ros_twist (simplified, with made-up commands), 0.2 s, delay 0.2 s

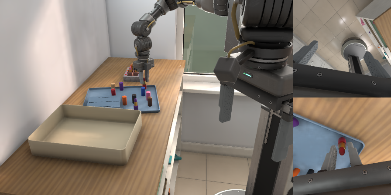R 302 -596 915, 0 0 -100, -97 -23 0, 27. L 562 394 1260, 0 0 -100, 0 -100 0, 110. Base. Camera 868 658 1519, -37 -81 -46, -90 43 -3

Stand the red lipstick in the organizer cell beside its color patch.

right_twist: {linear: {x: -0.002, y: 0.001, z: 0.000}, angular: {x: 0.00, y: 0.00, z: 0.00}}
right_gripper: {position: 0.010}
left_twist: {linear: {x: 0.000, y: 0.000, z: 0.000}, angular: {x: 0.00, y: 0.00, z: 0.00}}
left_gripper: {position: 0.110}
cmd_vel: {linear: {x: 0.000, y: 0.000}, angular: {z: 0.00}}
